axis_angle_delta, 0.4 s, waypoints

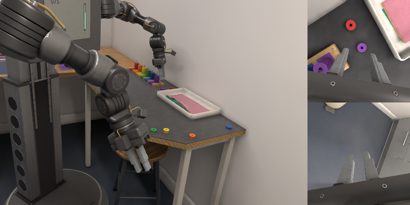R 608 -178 90, 52 5 -85, 85 10 53, 21. L 220 632 79, 24 8 -97, 30 -95 0, 43. Base. Camera 918 -718 563, -44 81 -40, 85 51 10

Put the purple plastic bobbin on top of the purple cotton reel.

right position: 0.0 0.0 0.0
left position: 1.2 -0.7 -6.3; rotation: -0.27 -0.79 0.55 0.6
base: 0.0 0.0 0.0
